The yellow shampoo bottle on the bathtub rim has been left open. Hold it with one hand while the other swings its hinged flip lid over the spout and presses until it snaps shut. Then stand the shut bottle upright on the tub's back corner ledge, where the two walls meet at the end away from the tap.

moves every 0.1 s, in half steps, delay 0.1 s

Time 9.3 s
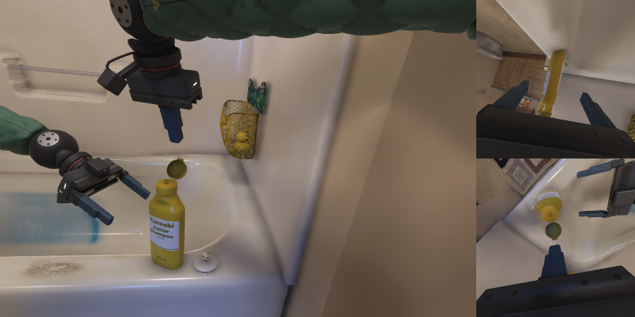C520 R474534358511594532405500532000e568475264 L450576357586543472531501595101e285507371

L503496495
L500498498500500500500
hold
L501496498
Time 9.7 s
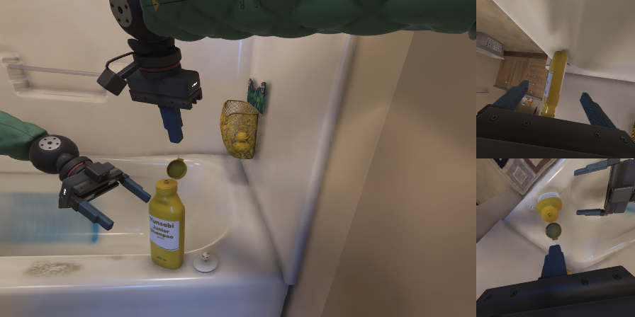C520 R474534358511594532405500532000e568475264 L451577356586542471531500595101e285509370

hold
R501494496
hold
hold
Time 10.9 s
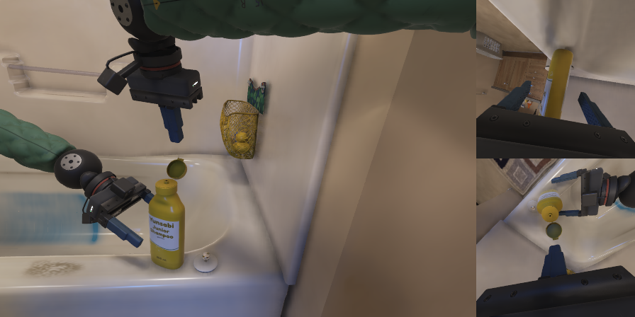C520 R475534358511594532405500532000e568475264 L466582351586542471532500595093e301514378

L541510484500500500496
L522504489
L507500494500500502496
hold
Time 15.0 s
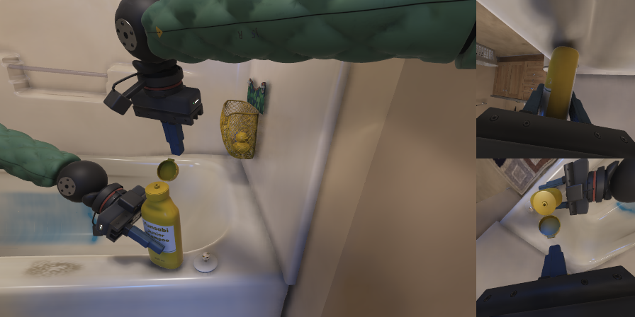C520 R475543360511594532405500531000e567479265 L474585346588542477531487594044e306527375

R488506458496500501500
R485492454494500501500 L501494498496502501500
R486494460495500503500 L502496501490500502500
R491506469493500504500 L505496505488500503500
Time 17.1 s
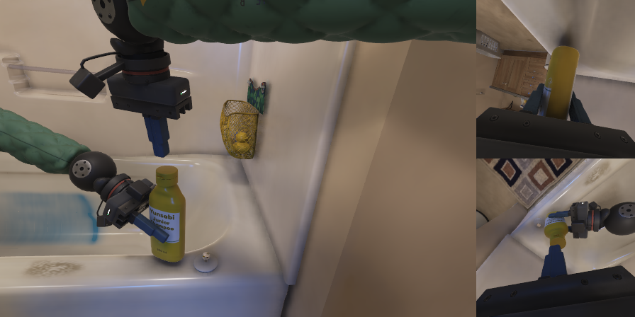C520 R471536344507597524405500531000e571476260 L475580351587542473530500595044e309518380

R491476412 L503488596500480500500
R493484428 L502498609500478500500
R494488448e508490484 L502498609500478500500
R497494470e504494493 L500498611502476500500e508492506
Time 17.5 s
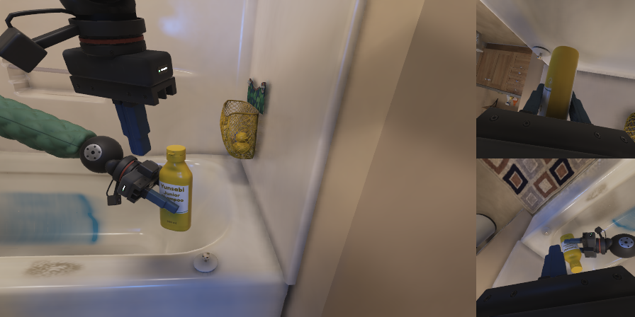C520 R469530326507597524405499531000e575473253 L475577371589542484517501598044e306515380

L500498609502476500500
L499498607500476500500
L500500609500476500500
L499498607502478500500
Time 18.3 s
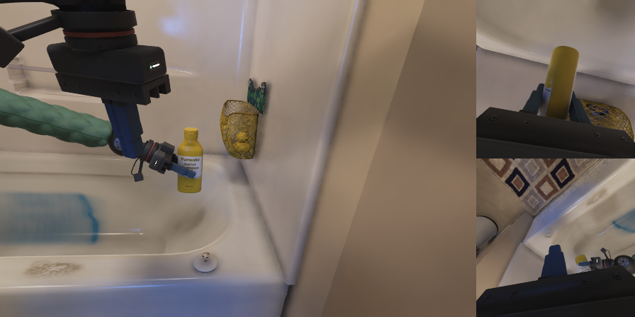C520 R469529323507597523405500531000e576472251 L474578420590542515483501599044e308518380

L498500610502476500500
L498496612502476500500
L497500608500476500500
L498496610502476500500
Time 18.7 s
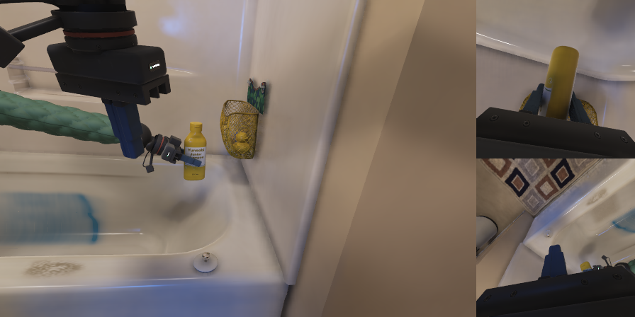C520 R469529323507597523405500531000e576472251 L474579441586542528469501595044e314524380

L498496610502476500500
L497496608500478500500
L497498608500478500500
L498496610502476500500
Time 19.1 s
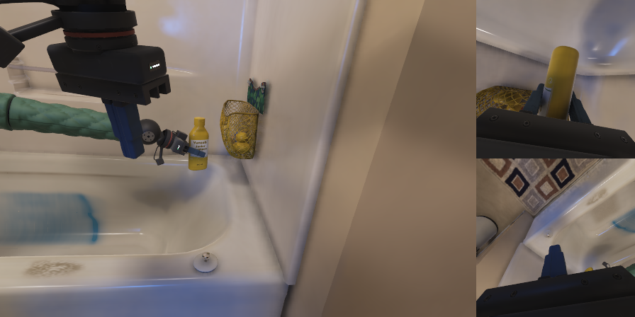C520 R469529323507597523405500531000e576472251 L473580469580542543452501588044e323529381

L498496603502476500500
L497496591500480500500
L498496566500484500500
L499494537
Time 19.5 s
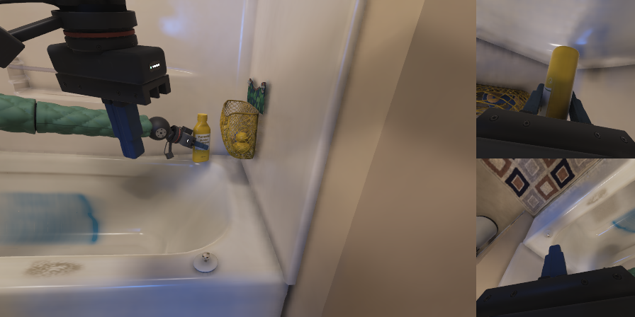C520 R469529323507597523405500531000e576472251 L472580489573542555440501580044e336532382

hold
L500492498
hold
hold
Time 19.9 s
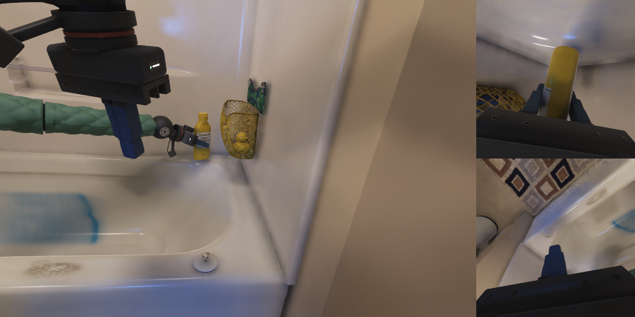C520 R469529323507597523405500531000e576471251 L472580497570542558435501576044e339533383

R500502498 L501492496
R500512498e499520502 Le510508506
R500522498e499532502 Le506516507
R501528498e500538500 Le506522507
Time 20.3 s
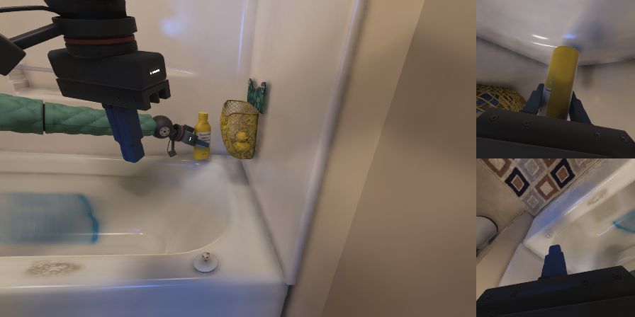C520 R469532323507597523405500531000e575473251 L472580497570542558435501576044e339533383

R501526498e500536500 Le506520507
R499526496e499536502 Le508520506
R500520498e499530502 L501494496e509516504
R500512498e499520502 L501494496e511510503
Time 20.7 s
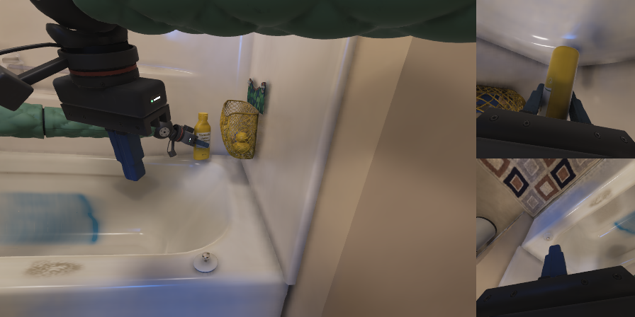C520 R469538323507597523405500531000e576480251 L472580497570542558435501576044e337538384

Re500512502 Le513504503
hold
hold
hold
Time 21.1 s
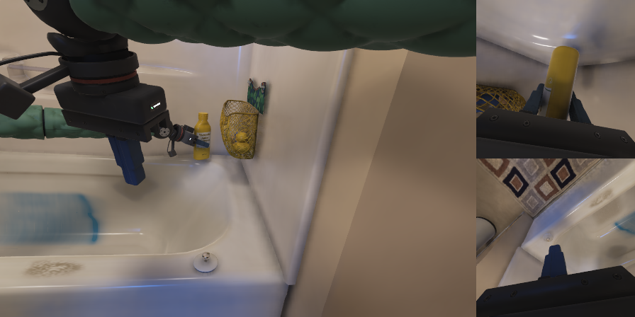C520 R469539323507597523405500531000e575481251 L472580497570542558435501576044e337539384

L510498506502500501500
L522498515502502501500
L537500526500504500500
L543500535500504500500
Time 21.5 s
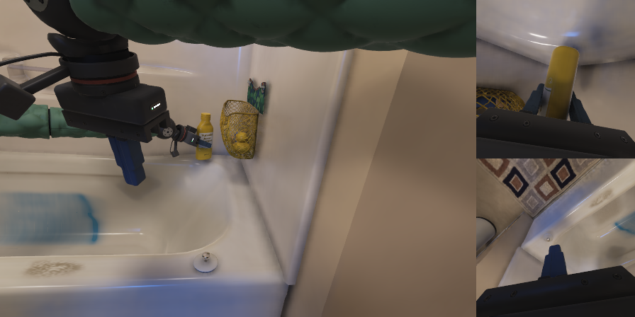C520 R469539323507597523405500531000e576481251 L475581499570542558436500577044e341538385

L548498536502504500500
L548500530502504500500
L547500526500504502500
L546500520
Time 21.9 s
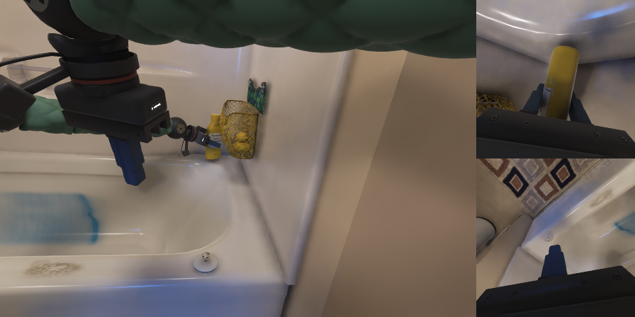C520 R469539323507597523405500531000e575481251 L485583508572541555439500579044e356533388

L545500514500502500500
L542500511
L532498507
L523496501502500500500
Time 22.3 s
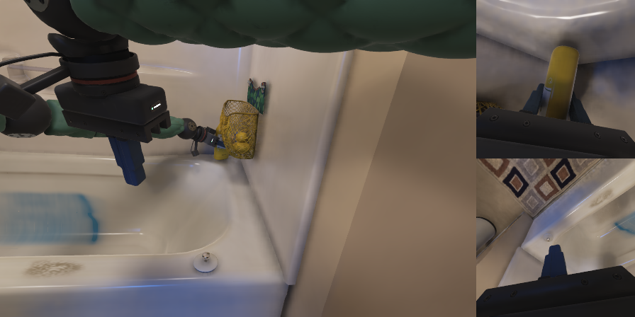C520 R469539323507597523405500531000e575481252 L495584512573542554441500580044e373535387

L510502498
L502510493
L501506494
hold
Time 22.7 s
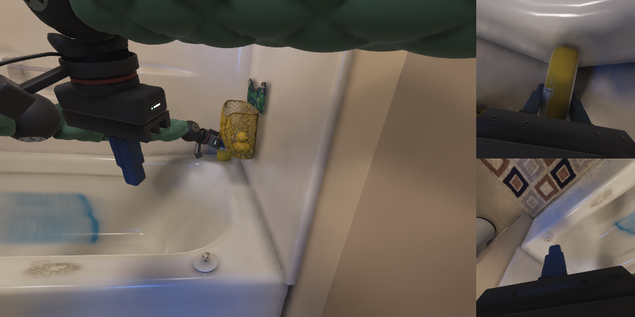C520 R469539323507597523405500531000e575481252 L497586513573541554441500581044e379536386

hold
L501498494500500502522
L501496494
hold
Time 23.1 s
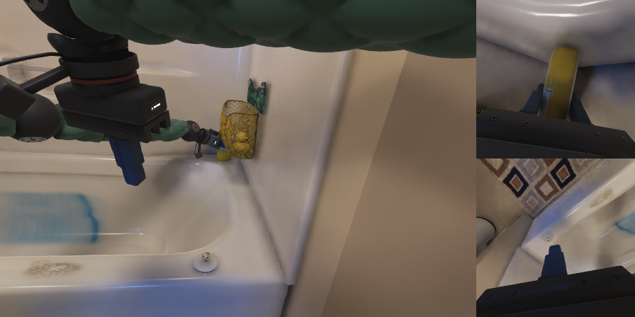C520 R469539323507597523405500531000e575481252 L497586513573541554441500581044e380536385

L498494492500500500500
L484490485
L469490475e456500506
L450490463
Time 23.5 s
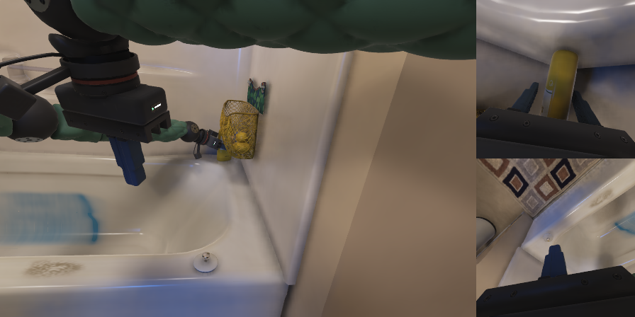C520 R469539323507597523405499531000e575481252 L496587511573542554441500581066e378537386

L439490453
L431488443
L433482436
L437474433
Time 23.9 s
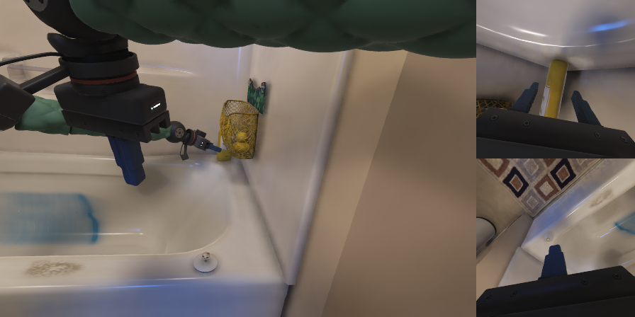C520 R469539323507597523405500531000e575481251 L483585502573541554441499580066e354533389

L438466433
L449468442
L465476457
R501498498 L481486474
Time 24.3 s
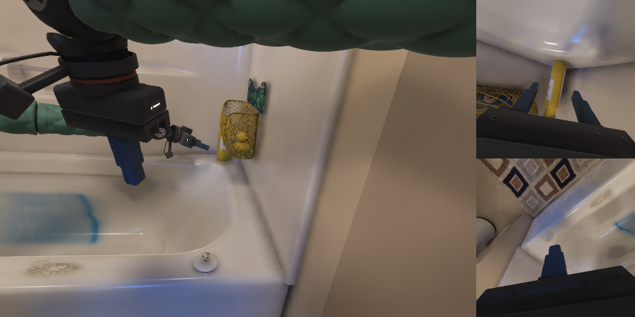C520 R469539323507597523405500531000e576481251 L471579490573542554441499580066e332535385

hold
hold
hold
hold
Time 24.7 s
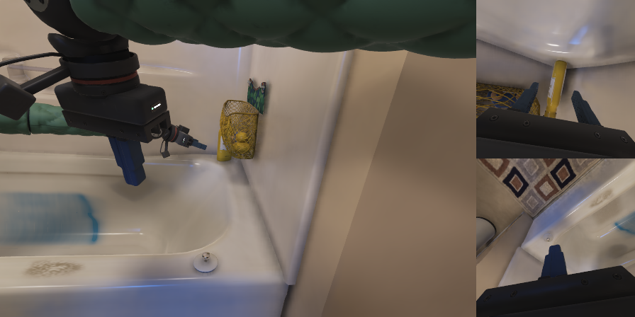C520 R469539323507597523405500531000e576482251 L469579488573542554441500581066e328536384

hold
hold
hold
hold
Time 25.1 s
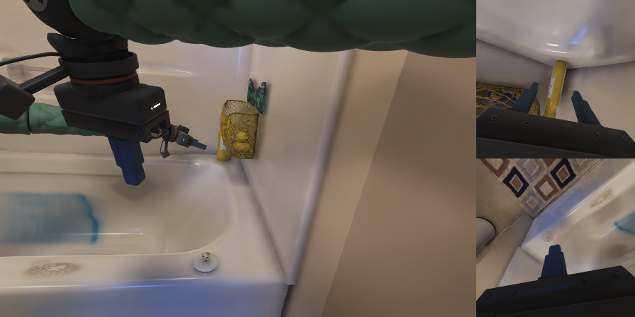C520 R469539323507597523405500531000e576482251 L469579488573542554441500581066e328536384

hold
hold
hold
hold
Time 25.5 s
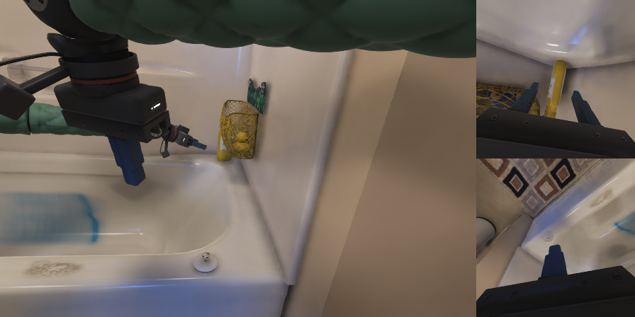C520 R469539323507597523405500531000e576482251 L469579488573542554441500581066e328536384

done
